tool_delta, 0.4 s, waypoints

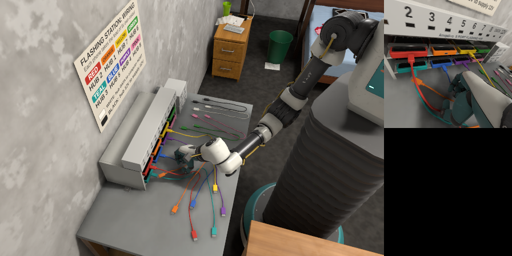R -45 951 605, -31 93 -20, -53 0 85, 10, tips 18 28 106, 18 65 108, 7 43 75, -10 40 66, -21 39 59. Base. Camera 1768, 0 76 65, 100 0 0

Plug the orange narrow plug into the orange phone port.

R499500514500500500501i500500500m500501499r500500500l500500500
